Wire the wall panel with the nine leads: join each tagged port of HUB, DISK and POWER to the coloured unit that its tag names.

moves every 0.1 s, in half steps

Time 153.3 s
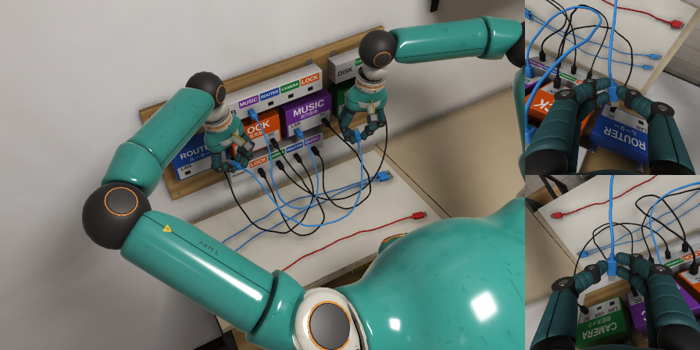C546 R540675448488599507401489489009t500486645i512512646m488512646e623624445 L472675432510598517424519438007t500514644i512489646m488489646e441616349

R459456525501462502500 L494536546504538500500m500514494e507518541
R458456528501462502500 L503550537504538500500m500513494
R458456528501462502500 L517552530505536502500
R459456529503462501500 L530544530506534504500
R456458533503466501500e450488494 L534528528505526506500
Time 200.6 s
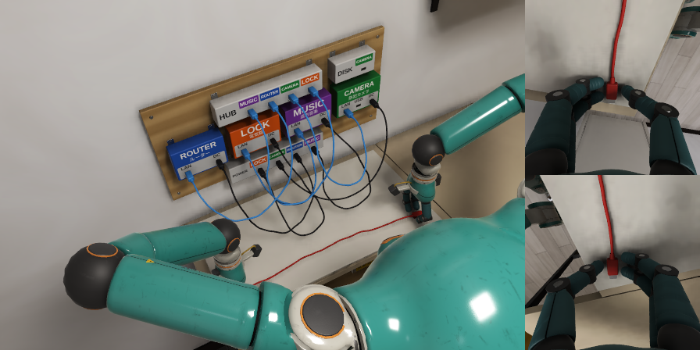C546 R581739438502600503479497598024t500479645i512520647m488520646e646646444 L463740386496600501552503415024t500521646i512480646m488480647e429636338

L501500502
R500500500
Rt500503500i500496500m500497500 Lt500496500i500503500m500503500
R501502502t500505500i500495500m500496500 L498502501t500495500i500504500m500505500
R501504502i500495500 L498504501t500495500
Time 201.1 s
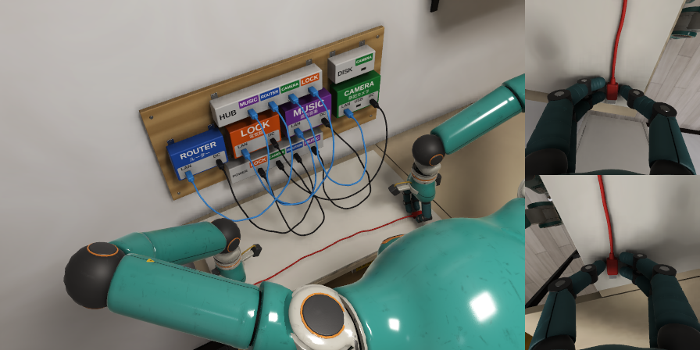C546 R581739438502600503479497598018t500482645i512517647m488517646e646646444 L463740387496600501552503415019t500519646i512483646m488483647e429636338

R500506500t500505500i500495500m500496500 L498508501t500495500i500504500m500505500
R501508502500502500500t500505500i500495500m500496500 L499510503t500494500i500504500m500505500
Rt500499500i500499500m500496500 L497510504t500497500i500504500m500505500
R500508504t500506497i500494497m500496498 Lt500496499i500502500m500503499
Rt500514494i500488495m500490496 L497510504501500502500t500488495i500508497m500508496
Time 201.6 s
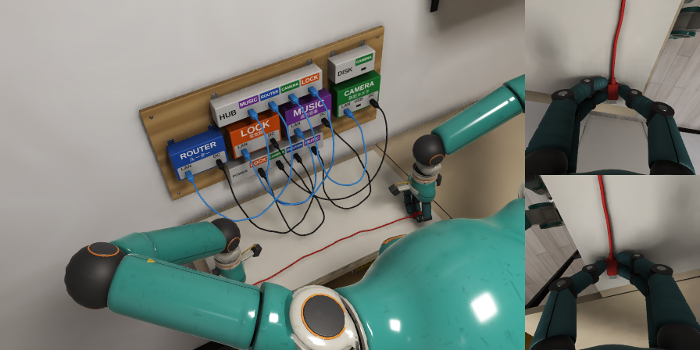C546 R581740437502600503480498598013t500483645i512513646m488514646e646646444 L463740386497600500552502415014t500517646i512485647m488486647e429636339

R499506503t500522490i500484493m500486494 Lt500481491i500513494m500514494
R499496503502494499500 L497500504501504502500t500478489i500515493m500515493
R497484504502488499500 L501488506503510501500t500479490
R495468503502480499500t500517492i500487494m500488495 L513462509503520501500t500482492i500513495m500513495
R493456499502472499500t500513495i500490496m500491497e501470493 L525440510500528500500t500486494i500510496m500510496
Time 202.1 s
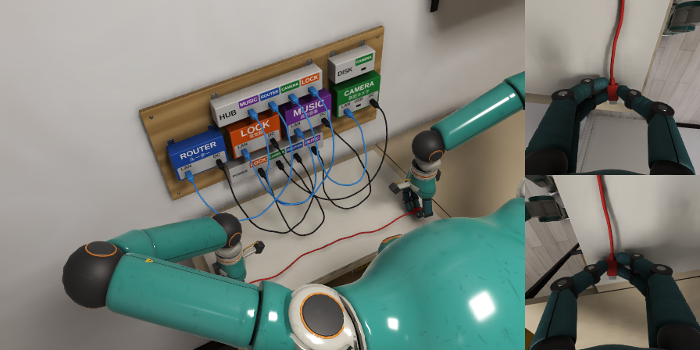C546 R580735438502600504469497595011t500485644i512513646m488513646e646644444 L465735388496600502542503409011t500515645i512486646m488487646e429635338

R492450502502466499500e504466491 L535426516500534500500
R489450505502462499500e504468491 L541420520500538500500
R487454509500462500500 L544420521500540500500
R486452512500462500500 L543420523500538500500
R486452516502462499500 L544420525500538500500
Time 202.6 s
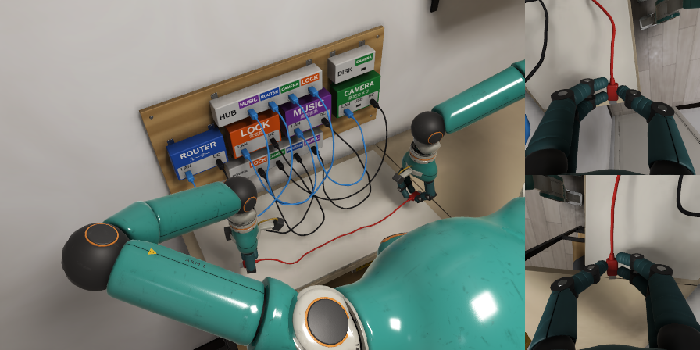C546 R577722440500600506438496578011t500485645i512513646m488514646e647637442 L476713393497600503509503400011t500515645i512486646m488487646e433625339

R485454519502462499500 L545422527502538499500
R484458521502462499500 L546422529502538499500
R483458524502462499500 L545424531500538500500
R484458526502462499500 L546426535500538500500
R482460527502460499500 L548430539500538500500
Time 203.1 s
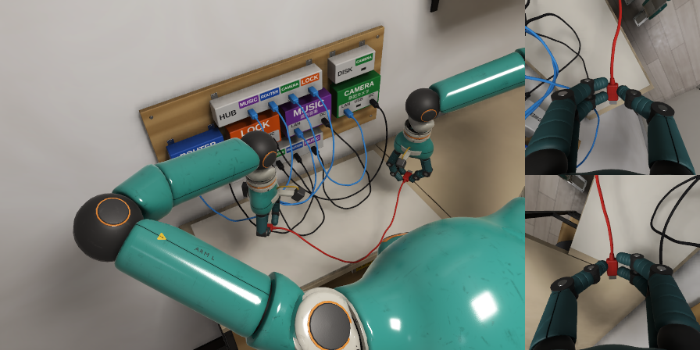C546 R573710446499600508414495551011t500485645i512513646m488514646e647632440 L488693402498600505473504404011t500515645i512486646m488487646e439617345

R482462527502460499500 L551436544500538500500e537468542
R481462529502462499500e493486499 L554442549500538500500e540472549
R481462529502462499500e490484498 L554446556502538499500e539480552
R481460529503462501500 L554448558502538499500e542482553
R481464529502462499500 L552452559500538500500e546488557
